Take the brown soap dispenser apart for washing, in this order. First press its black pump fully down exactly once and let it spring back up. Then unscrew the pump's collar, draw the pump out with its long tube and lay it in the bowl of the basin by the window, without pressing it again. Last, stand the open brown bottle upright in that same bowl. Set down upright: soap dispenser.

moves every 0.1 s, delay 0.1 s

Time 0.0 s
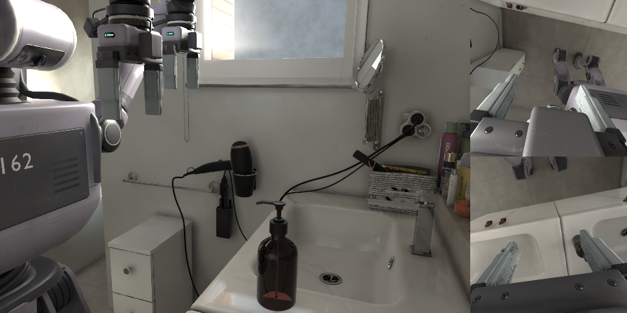C511 R462511396500600500535500594094e414470344 L472500467500600500465500406094e433473522

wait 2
L501500503499499500500
L501500506498498500500
L502501510497496500500
L503502514496495499500e493508511
L504502517495494499500e491510513
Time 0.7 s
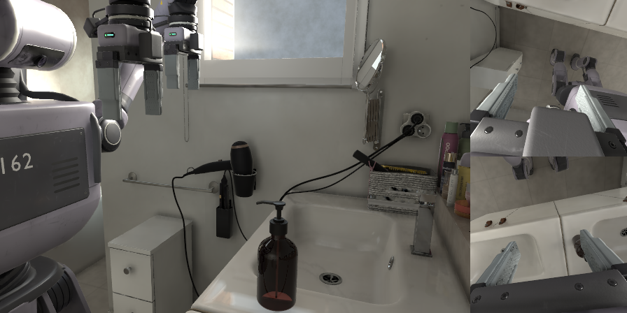C511 R462511396500600500535500594094e414470344 L473500471501600496470496405094e431476526

L504503520494493499500e492514516
L505505523493492500500e494518518
L506508524492492501500e494522520
L506511524491492501500e495525520
L506515523490493501500e496529520
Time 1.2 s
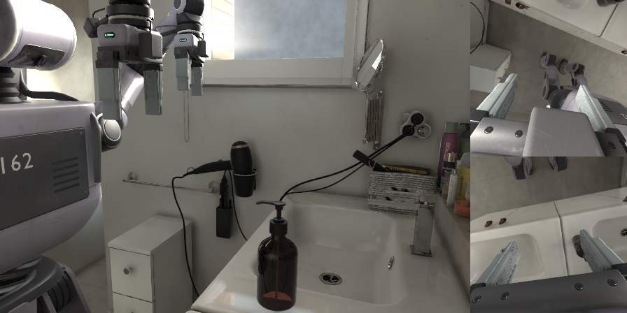C511 R462511396500600500535500594094e414470344 L475504484502598481484482403094e428487536

L507518521490494502500e499532519
L508520518490494503500e503534517
L509523514490495504500e507536515
L510525508490498504500e509538513
L511527501490500504500e515538509
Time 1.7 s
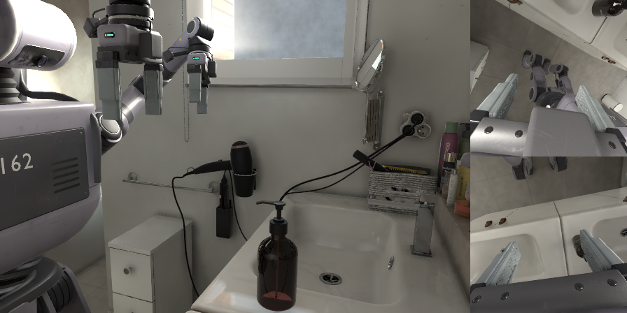C511 R462511396500600500535500594094e414470344 L480515493499593462495462408094e430507545

L511527494491501505500e519537505
L512526487493503505500e525534500
L512524480494506504500e529530496
L511522474496508503500e532526492
L510518469498509502500e534523487
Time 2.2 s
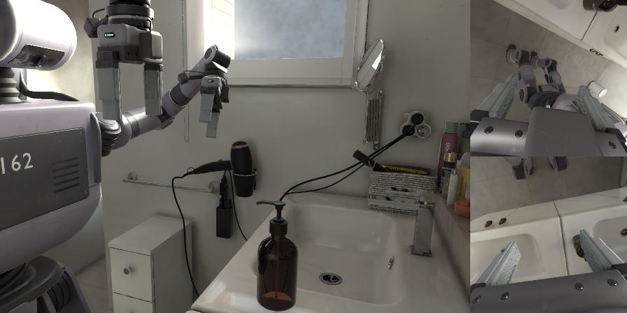C511 R462511396500600500535500594094e414470344 L486529485489586450492449414094e444524544

Re500500500 L508515467500509501500e535515484
Re501501500 L507512464502510500500e534508481
Re500501500 L505508462504511499500e535501478
Re500500500 L503507463506510498500e533495477
L501505467508509496500e528491476
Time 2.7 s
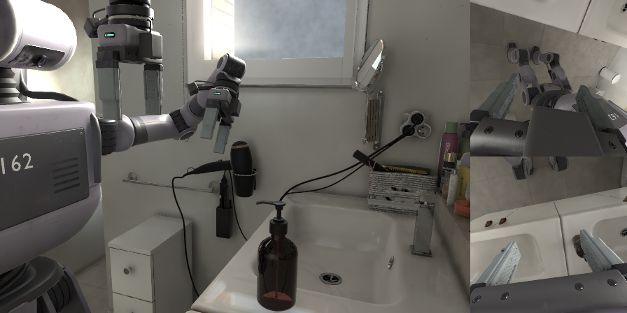C511 R462511396500600500535500594094e414470344 L490536466480588458476454415094e462528533

L500503469509509495500e525485476
L499502471509508495500e522481476
L499501475510507494500e518481478
L499500480510506493500e514479479
L500500483510505493500e510478482
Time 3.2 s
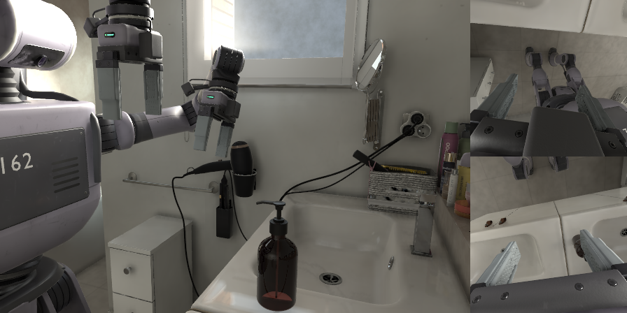C511 R462511396500600500535500594094e414470344 L490537451484596477460473413094e474518521

L500499485509504493500e508478482
L500499488509503493500e506479483
L500499491508502493500e503481487
L501499493507502494500e501483490
L501499495506501495500e501486490
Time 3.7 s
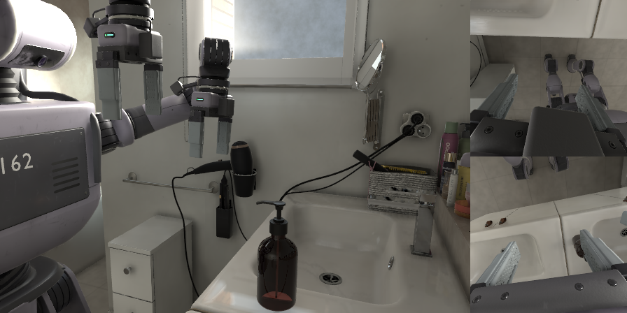C511 R462511396500600500535500594094e414470344 L490536444495600494452493413094e477507513

L501499497505501496500e500488492
L501499498503501497500
L501499499502500498500
hold
L500500500
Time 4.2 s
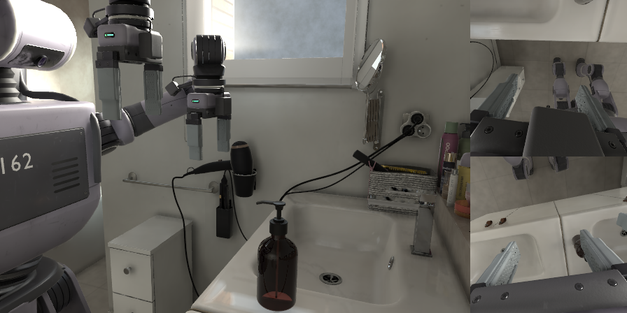C511 R462511396500600500535500594094e414470344 L490536443500600500451500413094e477503510

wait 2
L504499495500501499460
L509498488499501499460
L517497477499502499460
L525495468498503498460
L530494460498504496460e510490463
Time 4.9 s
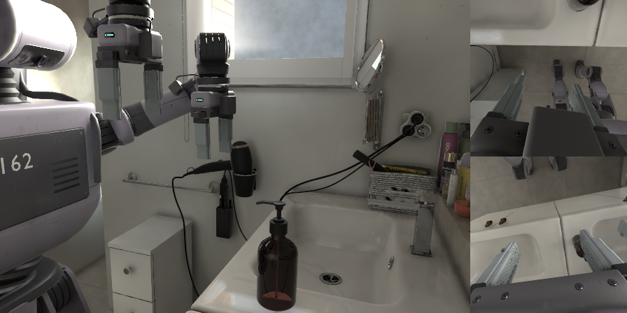C511 R462511396500600500535500594094e414470344 L496535436501600499449500414046e480502501

L533494456498504496460e509490458
L534495454498504496483e507492455
L535496454497504496500e506497454
L536499454497504496500e504500452
L534503455497504496500
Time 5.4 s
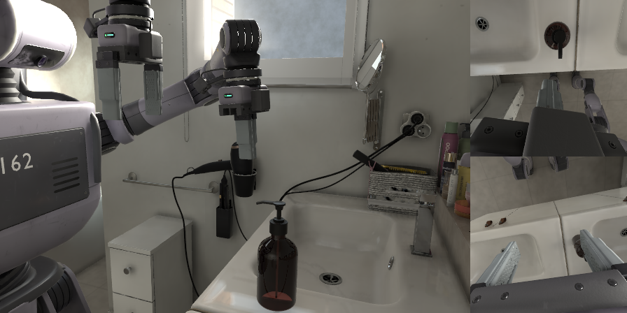C511 R462511396500600500535500594094e414470344 L514533413507600495443500418000e484499476

L529509461498504496500
L522513471498503496500
L513513484498502497500
L506509494
hold
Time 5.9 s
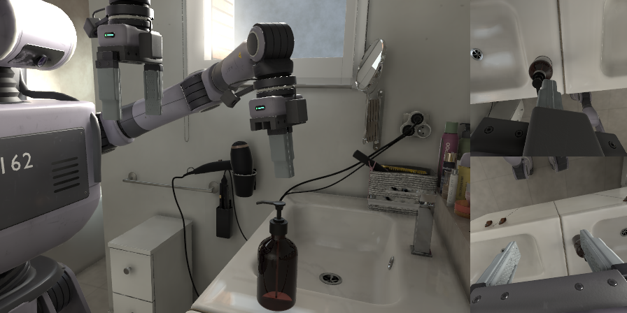C511 R462511396500600500535500594094e414470344 L525538398512599491439500421000e484502463

hold
L500500500
hold
L500501501
L500502503
L500503505
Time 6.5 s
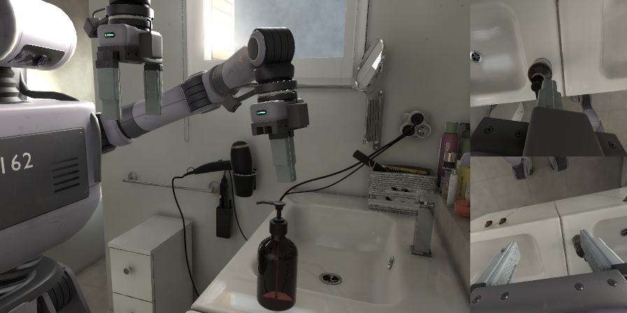C511 R462511396500600500535500594094e414470344 L526539398512599491439500421000e485502464

L500507508
L501511511
L501515510
L501517507
L500519504500501501500
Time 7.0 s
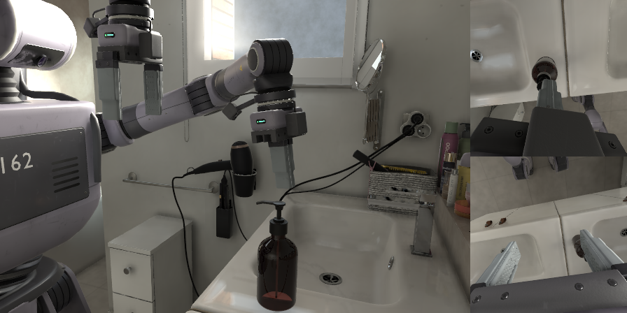C511 R462511396500600500535500594094e414470344 L526545402512599491439500421000e486505470

L500519502
L500519500
L500518500
L500521500500500500500
L501524499
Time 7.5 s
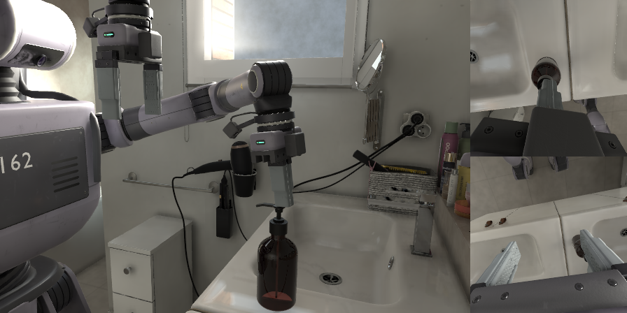C511 R462511396500600500535500594094e414470344 L526552403513599490439500421000e488509472

L501523499
L501524499
L501525499
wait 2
L501520499
L501514499
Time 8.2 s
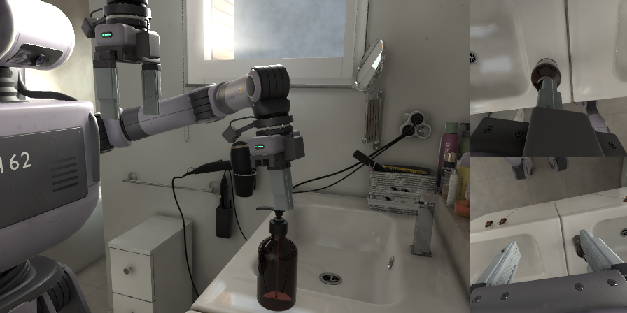C511 R461511396500600500535500594094e414470343 L526553403514599490439500421000e488509472

L501503499
L500492499
L500489500
L500491500
L501493499
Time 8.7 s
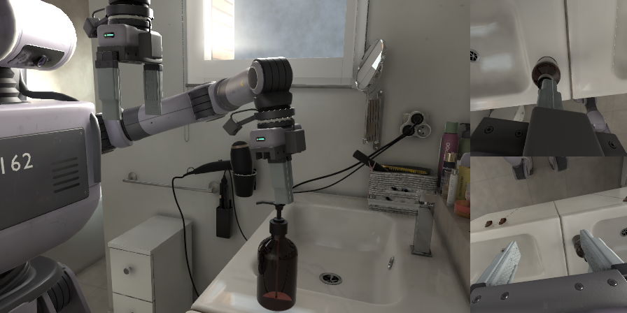C511 R462511396500600500535500594094e414470344 L526550403512599491438500421000e487507471

hold
hold
hold
L500500501500500500540
L500500501500500500540
L500500500500500500540
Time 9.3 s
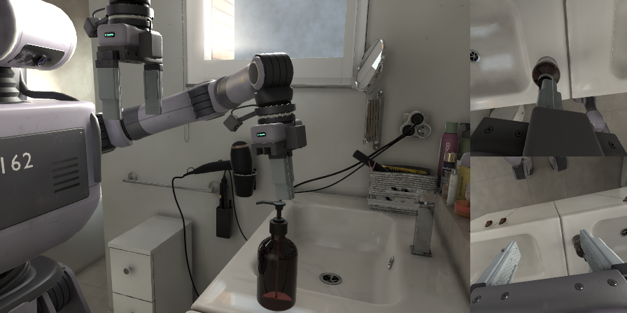C511 R462511396500600500535500594094e414470344 L526548403512599491438500421000e487507471

L500500500500500500540
L500500500500500500540
L500500500500500500535
hold
hold
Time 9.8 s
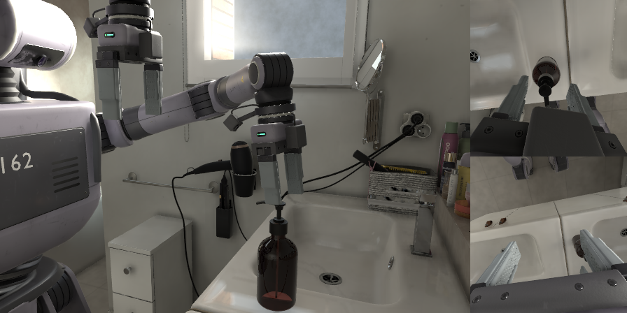C511 R462511396500600500535500594094e414470344 L526548403512599491438500421062e487507471

L500503500
L499508501501500501500
L498518502503500503500
L497527503505500506500
L496532503505500507500
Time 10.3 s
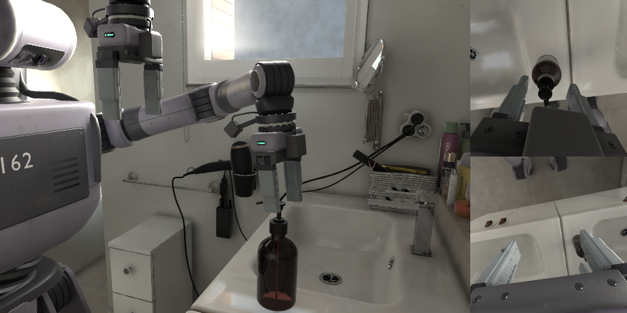C511 R462511396500600500535500594094e414470344 L525555404507600495438500421062e488510470

L496531503504500506500
L497524502503500504500
L499514502502500502500
L500506501501500501500
hold
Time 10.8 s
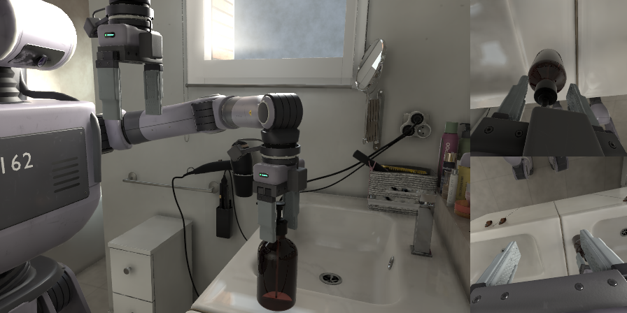C511 R462511396500600500535500594094e414470344 L524566405500600500438500421062e489515468

hold
hold
L500500500500500500460
L500500500500500500460
L500500500500500500460
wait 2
L500500500500500500464
hold
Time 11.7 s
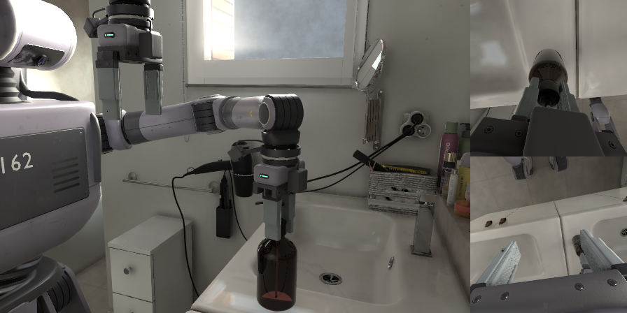C511 R462511396500600500535500594094e414470344 L524566405500600500438500421032e489515468

hold
R501502500500501501500 L500499500
R502506499501502502500 L500497500
R505514498502505505500 L500494500
R509523497504509508500 L499491500
R514533497506514512500 L498489502
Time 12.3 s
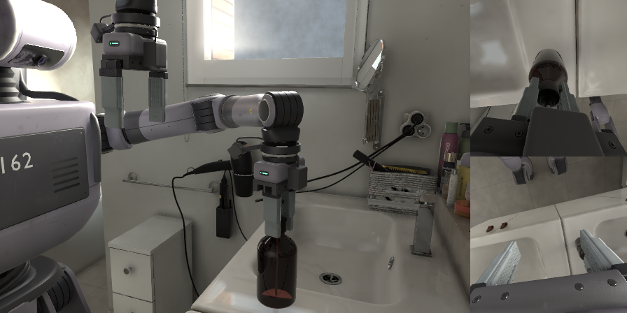C511 R464517395493600504543500590094e418473343 L524563405500600500438500421032e489514468

R517541498509519515500e524526494 L496487507500502500500e498490507
R520547502513522518500e527533491 L495489513501503500500
R522547505516525519500e527539487 L493493517501504500500
R525547508519527518500e525543484 L491497518500505501500
R526546512521528516500e520546481 L491498518500506501500
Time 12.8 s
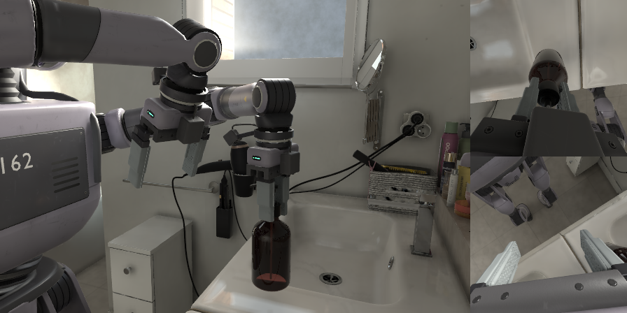C511 R476540397469588537576500564094e432492337 L520559412500600500434500425032e488511476

R527544515523528514500e515547479 L491498518500506500500
R529543517525528512500 L491499518500505500500
R532542519526528509500 L491500518500505501500
R533541521526528505500 L491500518501505501500
R533539522525526503500 L491500518501505500500
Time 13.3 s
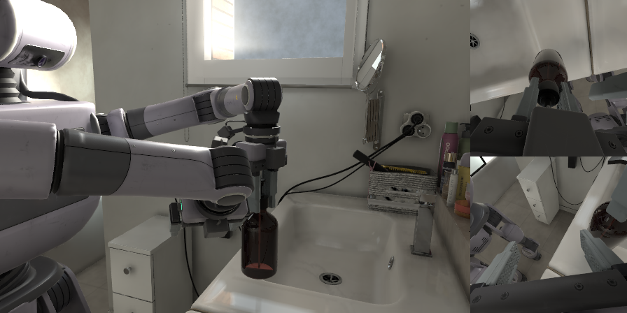C511 R492564407485553583598500517094e438520327 L516558421500600500426500432032e487511487

R533537522524524500500 L491501518500505500500
R531533520520521498500 L493501516500504501500
R525527517515517498500 L494501513500503501500
R518519513511512497500 L495500509500502500500
R512512509507508498500 L497500507
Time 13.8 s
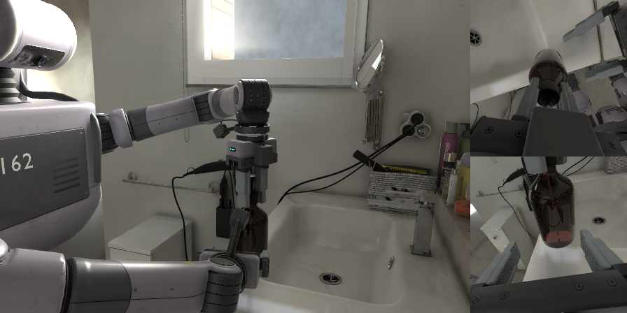C511 R506580416517522596598501483094e437548329 L512559429500600500422500438032e486512495

R507506505503504499500 L498500504500501500500
R503502502
L500500500
hold
hold
R500499506e502497503
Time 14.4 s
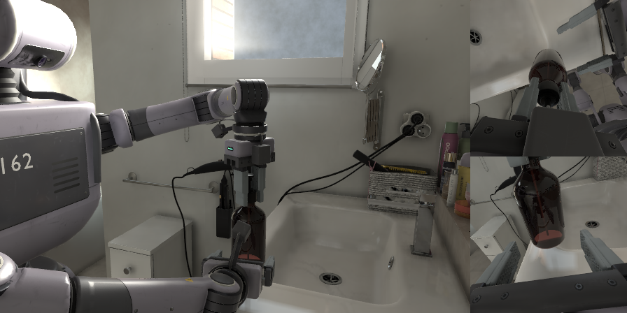C511 R508582417520519596598500479094e437550331 L511559430500600500421500438032e485512496

R500499513e505496508
R502500523
R504500530
R505500532
R505500528
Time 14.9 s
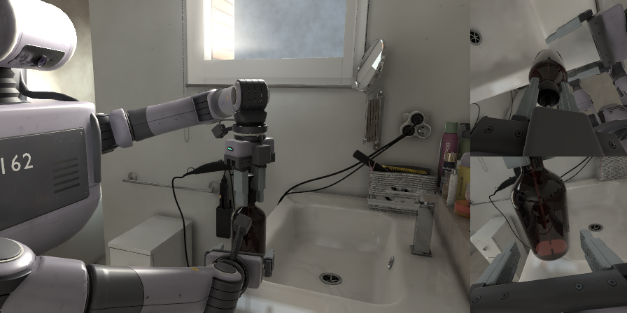C511 R509582428520519596598500479094e440550340 L511559430500600500421500438032e485512496

R504500519
R502500510
R501500503500500499500
hold
hold
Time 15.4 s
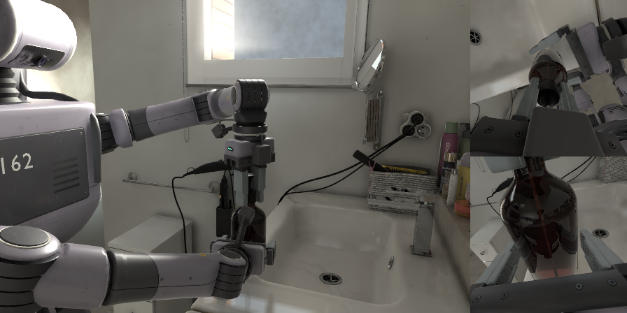C511 R511582435520519596598500479094e441551345 L511559430500600500421500438032e485512496

hold
R500500500500500500460
R500500500500500500460
R500500500500500500460
hold
R499500500500500500460
R499500500500500500490
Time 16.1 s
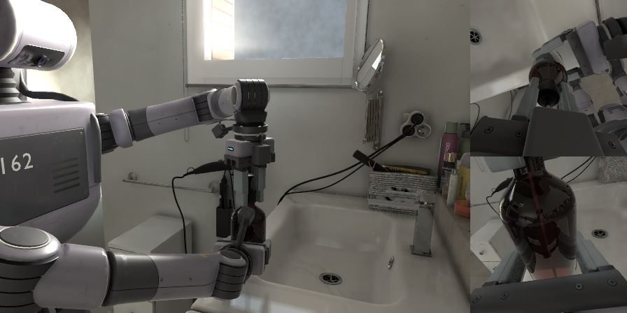C511 R511582435521519596598500479072e441551345 L511559430500600500422500438032e485512496

R500499500500500500490 L500500500500497500500
R500500500500500500490 L501500500500492499500
L501500500500482499500
L501500500500469499500
L501499501499457499500
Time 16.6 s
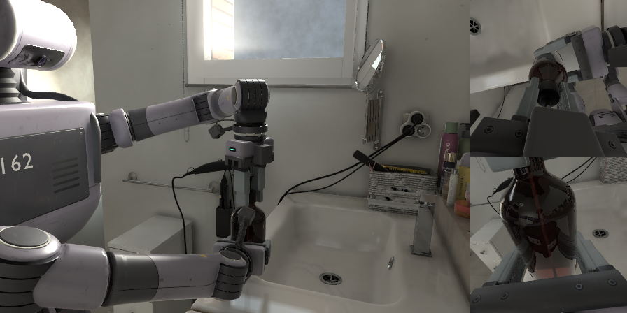C511 R511582435520519596598500480072e441551346 L511559430500600500440500420032e485512496

L501499501499449499500e498494502
L500499501499445499500
L500499500499445499500
L500500500499445499500
L500500500498444499500e498494501
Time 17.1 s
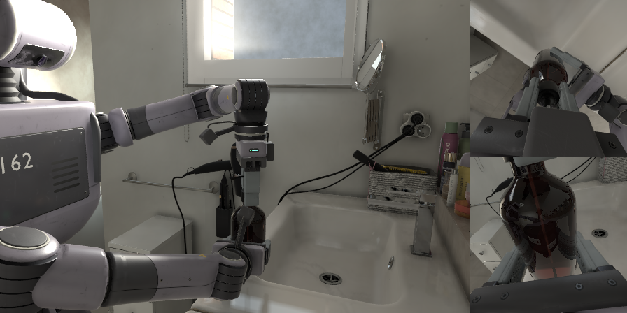C511 R511582435521519596598500479072e441551345 L512559431500600501533501406032e485510496

L499499500498445499500
L499499500498445499500
L499499499498445499500
L499499499498445499500e497494502
L499499499498445498500
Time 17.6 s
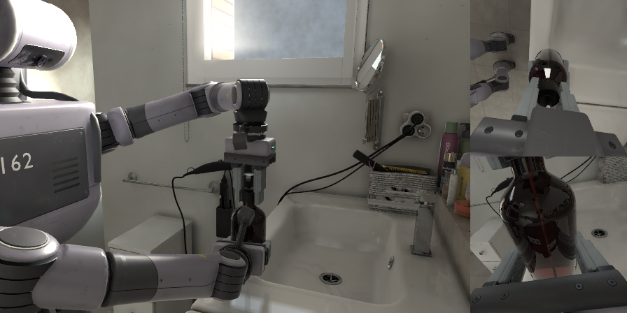C511 R511582435521519596598500479072e441551345 L511558431499600501598501480032e484507497

L499499499498444498500
L500500499498445498500
L500500499498445498500e497492501
R499499502 L500499499499444498500
L500499498499445498500
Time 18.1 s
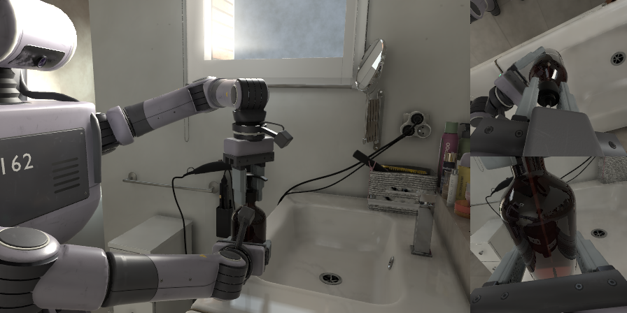C511 R511582435521519596598500479072e441551345 L510558431499600501567500574032e482503497

L501500498499445498500
L501500499499444498500
L501500499499445498500e497491499
L501500499499444498500
L501500499500444498500
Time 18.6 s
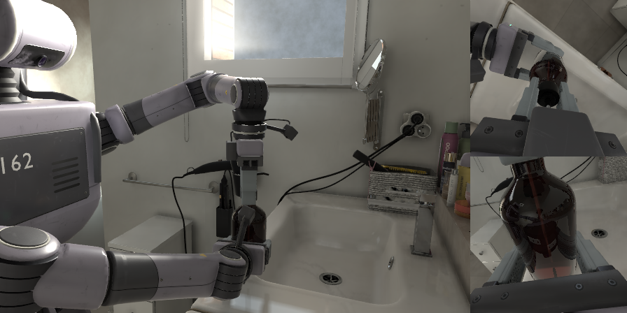C511 R511581435521519596598500479072e441551345 L510558430499600500472500596032e481499496

L502500499500444498500
L502500500500445498500
L502500500500445498500e495490498
L502500500500448498500
L502500500500453498500
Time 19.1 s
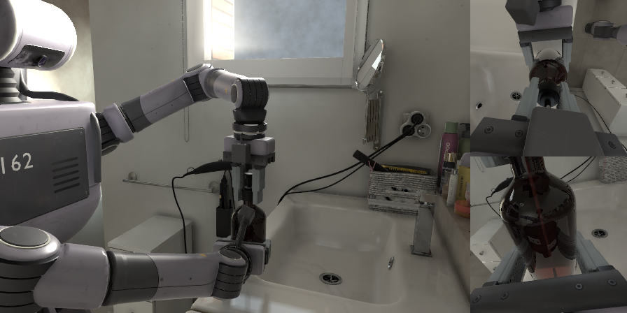C511 R511582435521519596598500479072e441551345 L511558430499600500404499527032e480495494

L502500501500464498500
L501500501500476499500
L501500501500487499500
hold
hold
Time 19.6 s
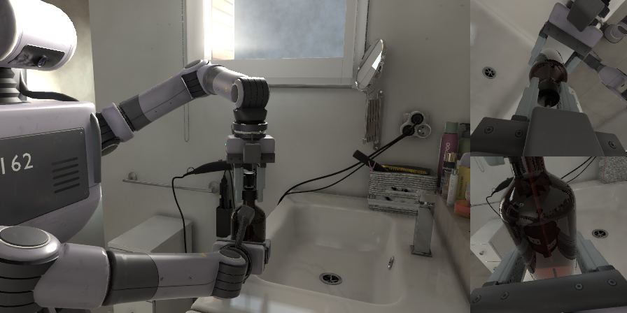C511 R511581436521519596598500479072e441551345 L511558430499600500401499487032e479494494

L501500500500500499540
L501501500500500499540
L501501500501500499540
L500500500501500499540
L499500500500500500522
L500500500
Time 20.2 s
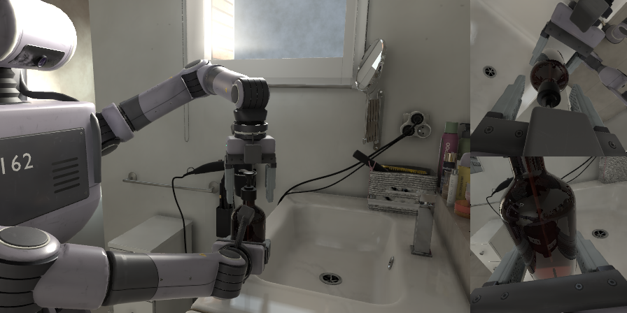C511 R511581435520519596598500479072e441551345 L511558430500600500401500487072e479494494

L500500500
hold
hold
L500500500497500499500
L500500499493500499500
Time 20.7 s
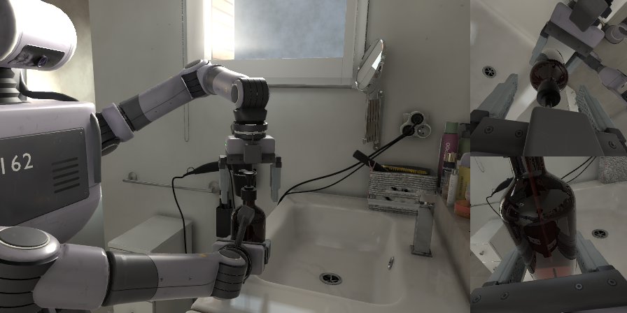C511 R511581435521519596598500479072e441551345 L511558430500600500401500487094e479494495

R500500500 L500500498486500499500
L499500498480502498500
L499500498479511499500
L499499497480519500500
L499499497481523502500
